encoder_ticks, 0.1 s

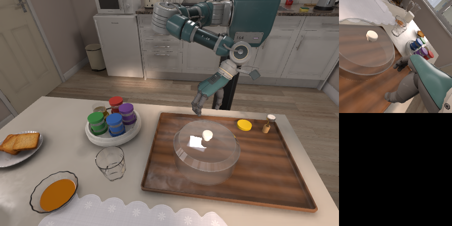R joints 98 39 -108 108 62 -100 129, 541 -177 110, 1 -2 -100, 50 -86 2, 68, tips 15 5 125, 24 88 125, 6 88 125, -10 40 66, -21 39 59. Torso joints 600. Base. Camera 1086 -240 529, -76 -12 -63, -14 99 -2
3162,2497,819,3278,2748,911,3511,68,15,5,125,24,88,125,6,88,125,-10,40,66,-21,39,59,600,0,0,2048

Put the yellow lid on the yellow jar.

3128,2398,836,3254,2782,872,3609,69,15,5,124,24,88,125,6,88,125,-10,40,65,-22,39,59,600,0,0,2048
